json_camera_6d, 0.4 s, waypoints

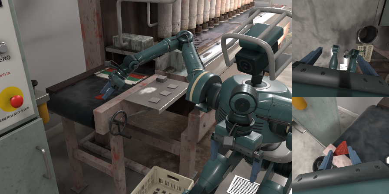R -207 -14 1314, -66 73 18, -29 -46 84, 46. L 241 192 735, 2 90 44, -68 -31 66, 110. Base. Camera 1433, -2 -90 -44
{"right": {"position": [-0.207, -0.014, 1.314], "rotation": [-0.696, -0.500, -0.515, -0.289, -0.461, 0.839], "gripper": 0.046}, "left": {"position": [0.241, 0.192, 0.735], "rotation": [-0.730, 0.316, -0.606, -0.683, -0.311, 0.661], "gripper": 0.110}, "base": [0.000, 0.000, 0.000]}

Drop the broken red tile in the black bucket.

{"right": {"position": [-0.159, 0.053, 1.184], "rotation": [-0.730, -0.361, -0.581, -0.413, -0.445, 0.795], "gripper": 0.040}, "left": {"position": [0.240, 0.192, 0.735], "rotation": [-0.730, 0.317, -0.606, -0.683, -0.311, 0.661], "gripper": 0.110}, "base": [0.000, 0.000, 0.000]}
